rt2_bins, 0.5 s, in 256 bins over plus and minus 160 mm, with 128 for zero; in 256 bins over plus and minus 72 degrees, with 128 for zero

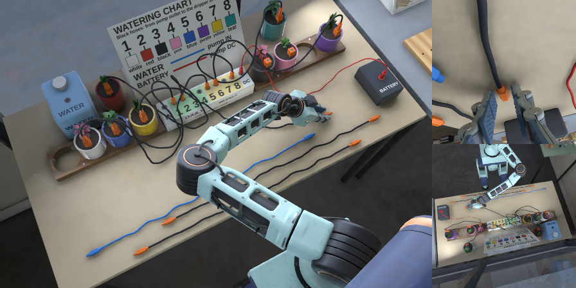R 441 -325 26, -7 -70 -71, 99 -10 0, 24. Base. Camera 47 268 1200, 36 -18 -92, -45 -89 -1

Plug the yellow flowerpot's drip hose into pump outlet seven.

0 128 128 125 128 128 128 255 128 128 128
